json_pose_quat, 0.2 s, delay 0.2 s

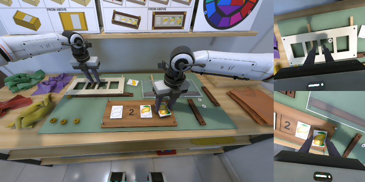R 409 -131 55, -1 0 -100, 22 -97 0, 57. L 609 269 63, 14 1 -99, 2 -100 0, 32. Base. Head 0 46. Camera 151 0 442, 70 0 -72, 0 -100 0
{"right": {"position": [0.409, -0.131, 0.055], "rotation": [0.000, -0.994, -0.113, 0.003], "gripper": 0.057}, "left": {"position": [0.609, 0.269, 0.063], "rotation": [0.002, -0.997, -0.011, -0.070], "gripper": 0.032}, "base": [0.000, 0.000, 0.000], "head": [0.001, 0.798]}

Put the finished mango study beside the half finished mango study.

{"right": {"position": [0.410, -0.123, 0.045], "rotation": [0.001, -1.000, -0.018, 0.000], "gripper": 0.050}, "left": {"rotation": [0.002, -0.997, -0.011, -0.071]}}
